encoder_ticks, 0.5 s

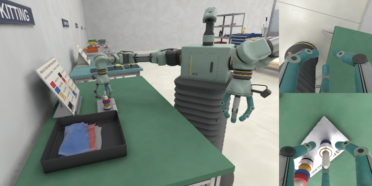R joints 72 81 -64 94 -134 121 1, 406 -544 63, 0 0 -100, -87 50 0, 52, tips 0 -34 147, 29 17 146, -30 17 146. L joints 131 42 -127 117 -98 79 42, 468 220 140, 17 0 -99, 99 0 17, 38, tips 0 27 146, 23 -13 146, -23 -13 146. Torso joints 312. Base. Camera 1137 245 481, -77 -53 -37, -55 83 -5
2863,2965,1324,3117,519,3429,2056,52,0,-34,147,29,17,146,-30,17,146,3533,2525,606,3377,928,2952,2527,38,0,27,146,23,-13,146,-23,-13,146,312,0,0,2048

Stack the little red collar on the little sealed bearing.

2907,2960,1321,3110,488,3493,2017,52,0,-33,146,29,18,146,-30,18,146,3533,2525,606,3377,928,2952,2527,37,0,28,146,23,-13,146,-24,-13,146,312,0,0,2048
